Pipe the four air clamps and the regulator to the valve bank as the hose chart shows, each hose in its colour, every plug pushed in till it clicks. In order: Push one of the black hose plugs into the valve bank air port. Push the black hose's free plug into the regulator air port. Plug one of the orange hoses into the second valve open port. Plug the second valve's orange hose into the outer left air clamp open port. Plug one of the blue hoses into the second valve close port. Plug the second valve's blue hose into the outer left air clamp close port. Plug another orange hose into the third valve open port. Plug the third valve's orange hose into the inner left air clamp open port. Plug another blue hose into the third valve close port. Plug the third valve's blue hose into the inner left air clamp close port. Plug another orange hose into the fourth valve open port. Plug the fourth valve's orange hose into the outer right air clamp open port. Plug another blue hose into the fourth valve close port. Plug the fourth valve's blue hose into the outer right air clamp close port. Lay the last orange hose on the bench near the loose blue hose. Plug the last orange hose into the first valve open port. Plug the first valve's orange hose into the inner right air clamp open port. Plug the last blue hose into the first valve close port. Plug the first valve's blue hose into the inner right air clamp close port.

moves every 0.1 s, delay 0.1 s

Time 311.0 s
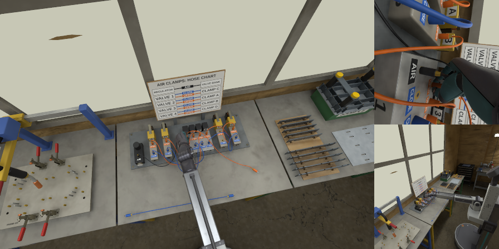C562 R493774374548568556422503563000t510538621i516560622m507533570r492528565l483531557e499735306

R502503502t505502499i500495499m500502509r499502510l500500508
R502502501t504495501i499502500m500502513r499502509l499501512
R501501501t503495501i497502500m500502511r500501505
R502497501t503496501m499502507r500501503
R501494501t501502500i499503501m499502504r500501503l500501504
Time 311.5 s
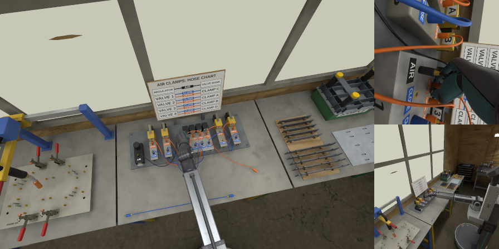C562 R494773374548568556422504563001t515533622i516563622m507535585r492530575l482532568e499734307

R501493500t501511497i501495499m500501500r500500501l501500501
R500495500t501519493i502487497m500498496r500499496l501500497
Rt501513495i502489498r500499496l502499496
Rt500512495m500498496r500499496l502500496
Rt500512496m501498496r500499496l502500496
